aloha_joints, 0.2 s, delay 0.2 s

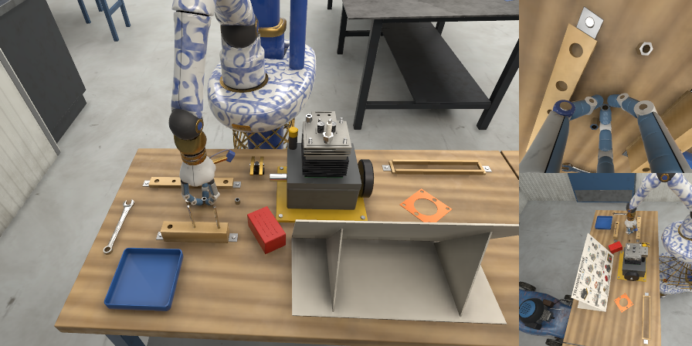R joints -6 40 -7 114 11 26 -21, 477 7 755, 0 1 -100, 98 20 0, 10, tips 0 -13 146, 11 6 146, -12 7 146. Torso joints 488. Base. Camera 1024 341 1450, -68 -22 -70, -26 96 -4
[-0.110, 0.704, -0.119, 1.998, 0.192, 0.448, -0.360, 0.07, 0.000, -0.013, 0.146, 0.011, 0.006, 0.146, -0.012, 0.007, 0.146, 0.488, 0.000, 0.000, 0.000]

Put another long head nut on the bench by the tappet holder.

[-0.111, 0.704, -0.119, 1.998, 0.192, 0.449, -0.360, 0.12, 0.000, -0.017, 0.145, 0.014, 0.008, 0.145, -0.016, 0.008, 0.145, 0.488, 0.000, 0.000, 0.000]
